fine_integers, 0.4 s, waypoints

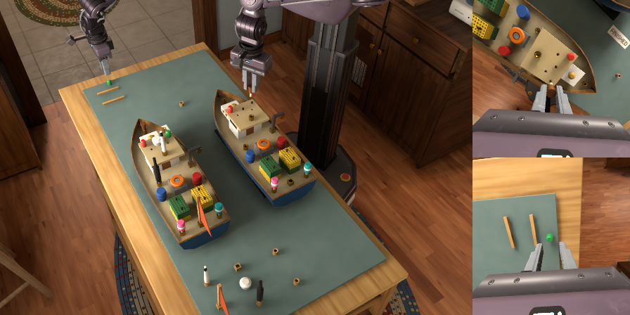R 551 -555 79, 0 0 -100, -38 -92 0, 31. L 453 20 222, 0 1 -100, 13 -99 -1, 17. Base. Camera 1334 667 1135, -52 -42 -75, -62 79 -1
55115,-55507,7902,-30805,6143,-47,3052,45276,1988,22185,-31293,-2056,6,1655,0,0,0

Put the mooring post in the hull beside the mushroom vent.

55114,-55488,7910,-30810,6143,-46,3052,43875,-8335,17608,-31349,-2060,-9,987,-3,3,-1
